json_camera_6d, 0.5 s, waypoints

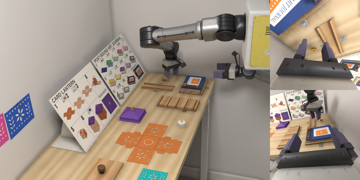R 464 -110 2220, -92 -7 37, 36 -47 81, 94. L 217 -92 2340, 6 88 47, -88 27 -39, 46. Base. Camera 1937, -6 -88 -47
{"right": {"position": [0.464, -0.110, 2.220], "rotation": [-0.122, -0.882, -0.456, 0.360, -0.467, 0.808], "gripper": 0.094}, "left": {"position": [0.217, -0.092, 2.340], "rotation": [0.466, 0.393, -0.793, -0.883, 0.269, -0.385], "gripper": 0.046}, "base": [0.000, 0.000, 0.000]}

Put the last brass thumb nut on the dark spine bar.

{"right": {"position": [0.464, -0.110, 2.220], "rotation": [-0.122, -0.882, -0.456, 0.360, -0.467, 0.808], "gripper": 0.094}, "left": {"position": [0.175, -0.114, 2.389], "rotation": [0.875, 0.179, -0.450, -0.480, 0.443, -0.757], "gripper": 0.046}, "base": [0.000, 0.000, 0.000]}
